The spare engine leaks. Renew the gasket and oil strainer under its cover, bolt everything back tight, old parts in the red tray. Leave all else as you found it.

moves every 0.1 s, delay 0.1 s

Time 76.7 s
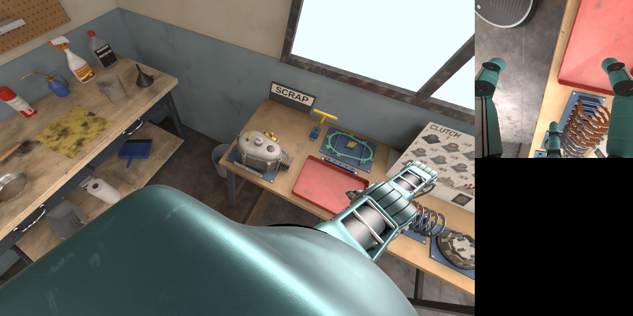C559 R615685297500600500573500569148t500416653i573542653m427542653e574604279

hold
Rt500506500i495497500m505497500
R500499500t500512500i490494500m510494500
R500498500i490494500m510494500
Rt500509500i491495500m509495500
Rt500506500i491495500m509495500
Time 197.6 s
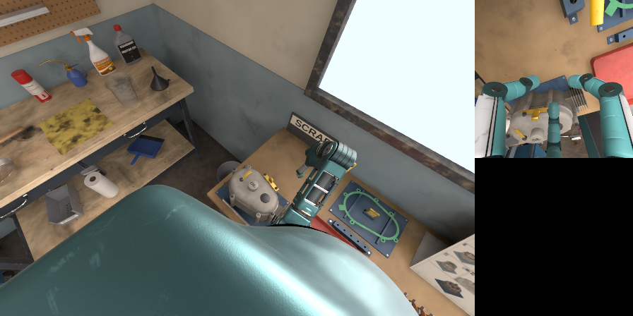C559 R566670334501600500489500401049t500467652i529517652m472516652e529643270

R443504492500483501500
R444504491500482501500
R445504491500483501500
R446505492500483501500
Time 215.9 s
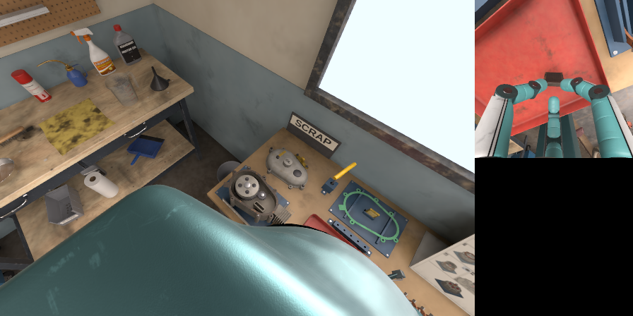C559 R595696244501600500473500404024t500480653i518510653m482510653e526648238

R500485500
hold
hold
hold
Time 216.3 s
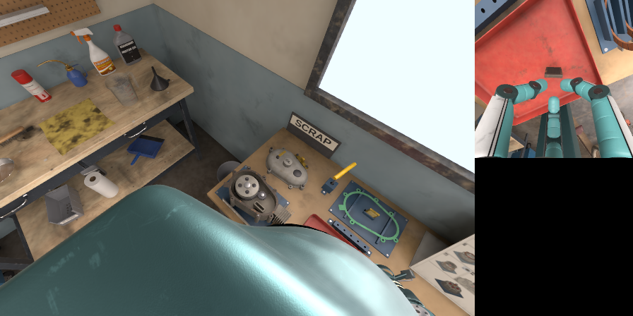C559 R595689244500600500473500404024t500480653i517510653m482510653e527648238

Rt500498500i501501500m499501500
Rt500485504i512507504m488507504
Rt500464506i532518506m468518505
Rt500450502i547527501m453527501
Rt500454497i545526496m455526496
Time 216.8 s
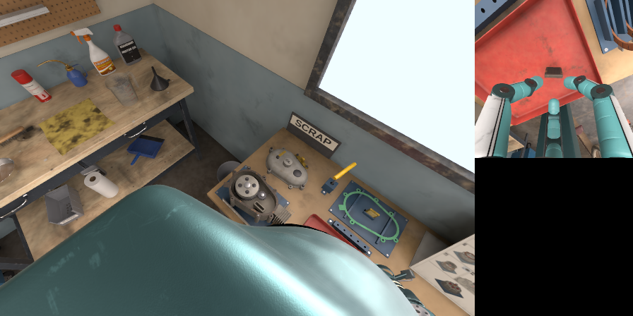C559 R595690244500600500473500404049t500466657i528516656m472516657e527648238

Rt500468494
hold
Rt500493498
hold
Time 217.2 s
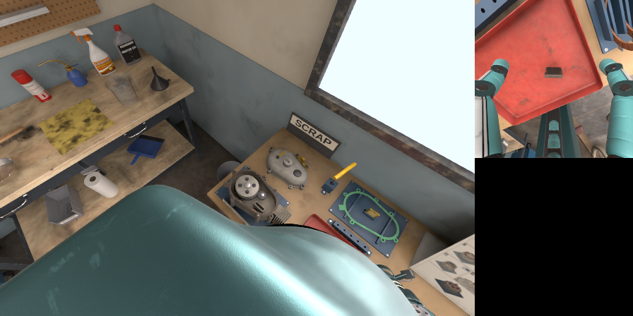C559 R595690244500600500473500404148t500418653i571541653m428541653e527648238

hold
hold
R494499507500498500500t500508500i496498500m504498500
R486498515500496500500t500512500i491495500m509495500
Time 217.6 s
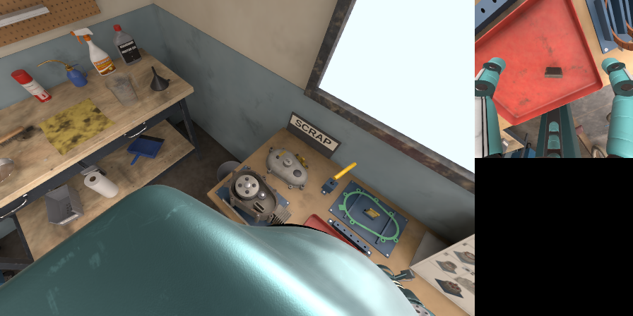C559 R595690244500600500473500404148t500415653i573542653m427542653e527648238

R478497523500494500500t500511500i490494500m510494500
R472497529500492500500t500508499i491495499m509495499
R467496534500490500500t500506500i491495500m509495500
R464496537500489500500t500505500i490494500m509495500
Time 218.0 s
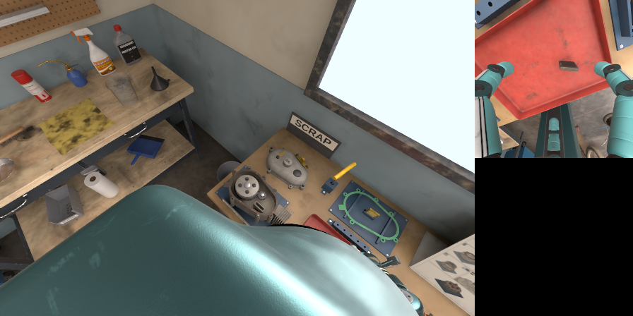C559 R587689252500600500480500402127t500428653i562536653m438536653e521649241

R463496538500488501500t500505500i489494500m510494500
R463496538500488501500t500506500i490494500m510494500
R463496538500489500500t500507500i490494500m510494500
R462496538501490500500t500508500i490494500m510494500
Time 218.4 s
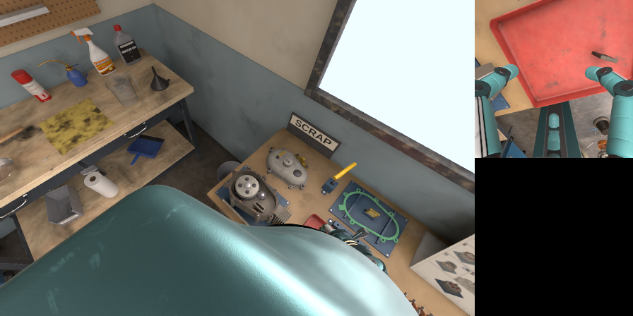C559 R572687268500600499497499400105t500435653i551529652m449530653e510650242

R461497537501490500500t500508500i490494499m510494500
R461498536500490500500t500509500i490494494m510494495
R460498535500491499500t500509500i490494490m510494491
R459499534501492499500t500508500i489494486m510494487
